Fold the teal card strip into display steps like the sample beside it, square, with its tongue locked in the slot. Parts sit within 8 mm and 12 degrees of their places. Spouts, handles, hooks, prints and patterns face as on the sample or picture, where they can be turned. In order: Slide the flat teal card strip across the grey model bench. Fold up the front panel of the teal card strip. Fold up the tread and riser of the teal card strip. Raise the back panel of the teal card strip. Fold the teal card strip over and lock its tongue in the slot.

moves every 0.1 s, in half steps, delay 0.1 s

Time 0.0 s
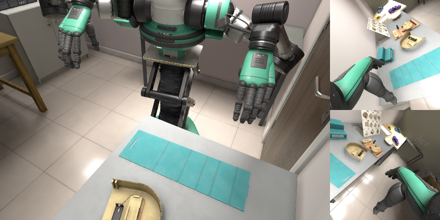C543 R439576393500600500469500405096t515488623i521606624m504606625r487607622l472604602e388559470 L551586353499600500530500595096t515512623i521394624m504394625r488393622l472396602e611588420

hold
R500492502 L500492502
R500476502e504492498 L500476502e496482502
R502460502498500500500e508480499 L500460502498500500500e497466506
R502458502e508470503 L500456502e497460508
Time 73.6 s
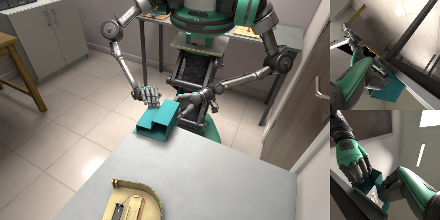C543 R492640409527511404530405498000t515537624i522551626m504547623r487547622l472549610e436596499 L514646400450502414579461453000t517460625i522445627m504452624r488457620l473452609e633616461

R504508500
R504508500
hold
hold
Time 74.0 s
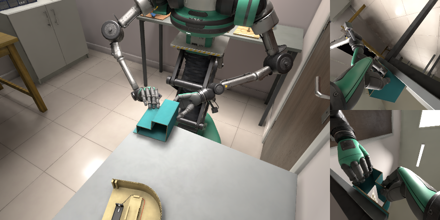C543 R492641409527510404530405498000t515537624i522552626m504547624r487547622l472549610e436597498 L514646400450502414579461453000t517460624i522445627m504451624r488457620l473452609e633616461

hold
R502504496506498500500 L498498496504502498500
R499502492508498497500t499530486i497476488 L497496492508502495500
R496502480 L496496480506500496500
R495504466504498500500 L497498466
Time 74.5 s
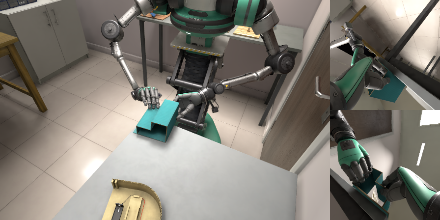C543 R492641409527512404529404496000t515537624i521552626m504547624r487547622l472549610e436597499 L514646399449505414578461452000t517460624i522445627m504451625r488457620l473452609e633615458

R496504448 L498500448t493470485i497527486m500502499
R497502438 L497500438
R499502442 L499500442
R500502456 L500498456i497529486
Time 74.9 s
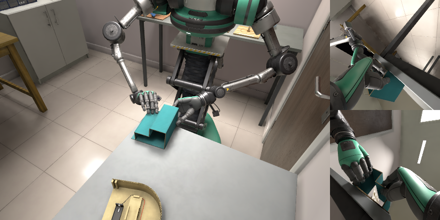C543 R491641400527513405528404495000t515538624i521552626m504547624r487547622l472549610e439597494 L513646390450506414578461451000t516459624i521445627m504451625r488457620l473452609e632612450

R500502476 L500498478
L499498492
Lt493471485i497527486
hold
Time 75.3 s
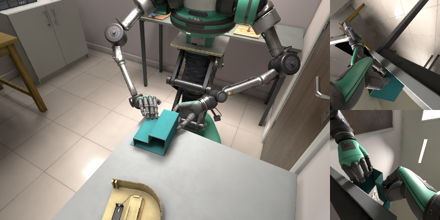C543 R491641394527513405528404495000t515538624i521552626m504547624r487547622l472549610e442598490 L513645384450506414578461451000t516459624i521444627m504450625r488457620l473452609e631610445

Rt498523491i499482492m501493497 L500500500502500500500t497478491i498521491m500502499
R500502498t499508498i500494498m501498499 L500500500504500506500t497492498i499507498m500501500
R500500498t500499500i500501500m500501500r500501500l500501500 L500498500507502513500t500501500i500499500m500499500r500499500l500499500
Rr500502500l500502500 L498496500509502517500t500501500i501499500m500499500r500499500l500498500
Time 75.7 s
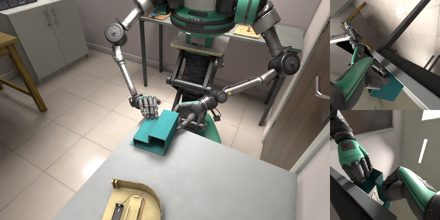C543 R491641394527513405528404495000t515537624i520553626m504548624r487547622l472549610e442598490 L513645384449506414580465451000t517460625i521444627m504450625r488456620l473452609e631610446

R500498498t500498500i500501500m500501500r500503500l500503500 L500496500509500517500t500502500i501498500m500498500r500498500l500497500
Rt500498500i500502500m500502500r500503500l500503500 L500496500t499502500i500498500m500498500r500498500l500497500
Rt499494500i500509501m500508501r500507500l500507500 L500498500502500504500t499505499i500494499m500492500r500495500l499493500
Rt499488499i500511498m500512499r500518501l500515500 Lt498511499i500489499m500489499r498483500l499486501
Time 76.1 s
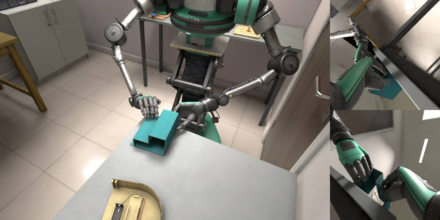C543 R491641394528514405529404494003t515534625i520555626m504550624r487550622l472553610e441598490 L513645384448506415582475449003t517463625i521442627m504447625r488453621l473449608e631611447

Rt500485499i500515499m500516500r500522501l501515500 Lt499515500i500487499m500486500r499481501l499482501
Rt500489500i501510499m500513501r500514500l500510500 Lt499510500i500492499m500488500r500482501
Rt500495500m500509501l500508500 Ll500491500
R502498506r500501499 L502500506r501495500l501495500
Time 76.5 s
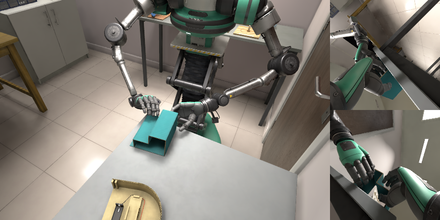C543 R491641394528514405529404494034t515520624i521570626m503568625r487571622l472568610e441598490 L513645384448506415582476449031t515476624i521429625m504431625r487432622l472431609e631611447

R507498513e494494500 L507500513t500501500
R514500525t500502501 L512500525
R519500537t500503501 L519500537
R522498546t500503500 L524496544
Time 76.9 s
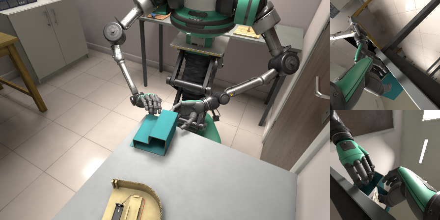C543 R493641397528514405529404494035t515521624i521571626m504570625r487571622l472573610e440597491 L515645388448506415582476448033t515477624i521429625m504430625r487429622l472427610e633612449

R522494550 L526492548
R521486556 L530484552
R520472567 L535472557
R516462573 L539462559
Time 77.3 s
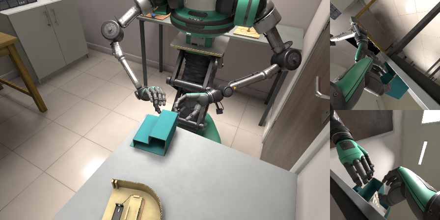C543 R497639409527514405529404494033t515523624i521571626m504570625r487571622l472573610e436596497 L521642399448506415582476448033t515477624i521429625m504429625r487429622l473427610e639611458

R514456573 L541456559
R511460563 L534458549
R508470546 L525468536
R504482526 L514482521
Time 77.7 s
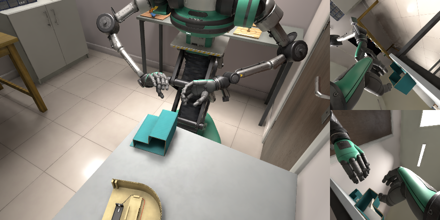C543 R500630423527514405529404494033t515523624i521571626m504570625r487571622l472573610e429592507 L529634410448506415582476448033t515477624i521429625m504429625r487429622l472427610e648605469

R501492510 L507492507
hold
hold
hold
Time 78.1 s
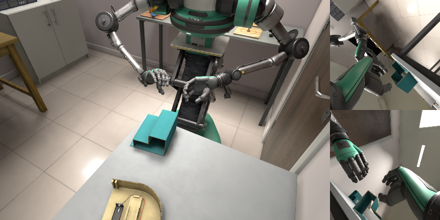C543 R500628425528514405529404494033t515523624i521571626m504570625r487571622l472573610e428590510 L530632412448506415582476448033t515477624i521429625m504429625r487429622l472427610e651603472

hold
hold
hold
hold
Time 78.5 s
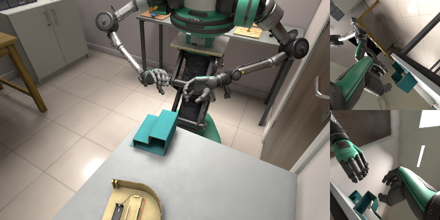C543 R500628425528514405529404495033t515523624i521571626m504570625r487571622l472573610e428590510 L530632412448506415582476449033t515477624i521429625m504429625r487429622l472427610e650603472

hold
hold
hold
hold
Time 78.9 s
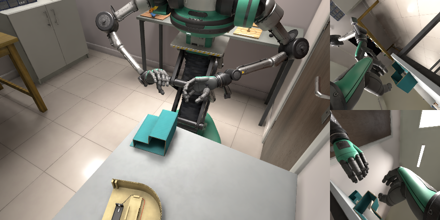C543 R500628425528514405529404495033t515523624i521571626m504570625r487571622l472573610e428590510 L530632412448506415582476449033t515477624i521429625m504429625r487429622l472427610e650603472

done
